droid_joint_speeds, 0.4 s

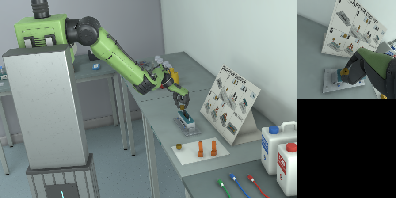R joints 7 37 73 -88 99, 390 -543 92, 0 0 -100, -27 -96 0, 11, tips 16 28 124, 16 63 126, 7 45 62, -11 43 56. Torso joints 917. Base. Camera -1557 -479 979, 92 5 -39, 1 -99 -10

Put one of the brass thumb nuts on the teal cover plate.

[0.00, 0.00, 0.00, 0.00, 0.00, 1.00, 0.000, 0.000, 0.000, 0.000, 0.000, 0.000, 0.000, 0.000, 0.000, 0.000, 0.000, 0.000, -0.019, 0.000, 0.000, 0.000]
